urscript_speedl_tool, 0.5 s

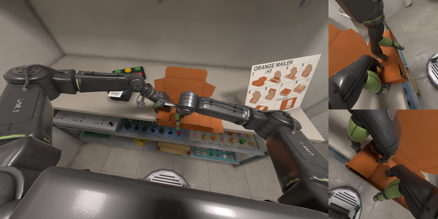R 75 516 295, -4 95 -30, 12 30 95, 79, tips 17 8 128, 14 106 123, 1 98 123, -13 106 122, -28 104 102. L -7 491 352, 1 100 0, -100 1 -8, 30, tips 15 -16 124, 16 -77 126, 7 -44 74, -10 -40 66, -22 -39 60. Base. Head 8 54. Camera 1407, 0 80 59, 100 0 0

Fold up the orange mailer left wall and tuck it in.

speedl(in_tool([0.000, 0.001, 0.000, 0.00, 0.00, 0.00]), a=5) # right
rq_move(46) # right
set_thumb([0.000, 0.000, 0.000]) # right
set_index([0.000, 0.000, 0.000]) # right
set_middle([0.000, 0.000, 0.000]) # right
set_ring([0.000, 0.000, 0.000]) # right
set_little([0.000, 0.000, 0.000]) # right
speedl(in_tool([-0.003, 0.011, 0.013, -0.38, -0.05, 0.43]), a=5) # left
rq_move(176) # left
set_thumb([0.000, 0.005, 0.000]) # left
set_index([-0.001, -0.003, -0.002]) # left
set_middle([0.000, 0.000, 0.000]) # left
set_ring([0.000, 0.000, 0.000]) # left
set_little([0.000, 0.000, 0.000]) # left
set_base([0.000, 0.000, 0.000])
set_head([0.00, 0.00])
